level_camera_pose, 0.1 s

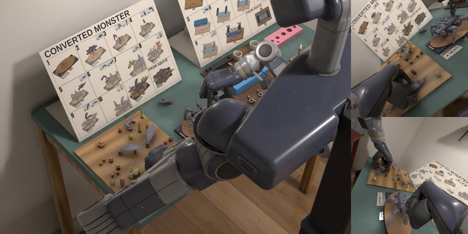R 119 1259 1219, -31 94 -13, -93 -33 -18, 0, tips 21 44 80, 17 46 124, 6 43 74, -10 40 67, -23 38 60. L -10 1321 1009, 1 100 0, 60 -1 -80, 21, tips 15 -21 124, 15 -71 126, 7 -44 75, -10 -40 66, -21 -39 60. Base. Camera 1345, 1 73 68, 100 -1 0
R530815555469594487407467482000t500500500i500500500m500500500r500500500l500500500 L498830502501600500560499420021t500500500i500500500m500500500r500500500l500500500 B500500500

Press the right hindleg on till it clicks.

R525814560469594487407467482000i500502501 L497831502501600500560499420022i500499500
